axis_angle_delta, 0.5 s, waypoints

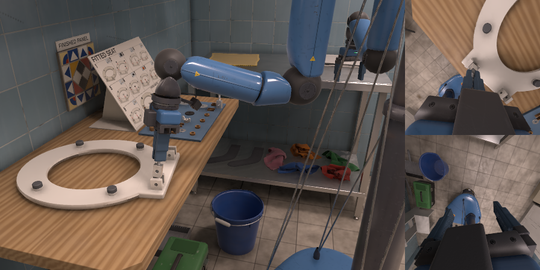R 270 -442 112, 0 0 -100, -57 -82 0, 94. L 270 516 104, 1 22 -98, 96 -28 -5, 6. Base. Camera -369 936 509, 68 -60 -42, -67 -74 -2

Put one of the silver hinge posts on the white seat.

right position: 0.0 0.0 0.0
left position: -0.1 0.0 -0.3; rotation: -0.62 -0.74 -0.28 0.9; gripper: 0.0
base: 0.0 0.0 0.0
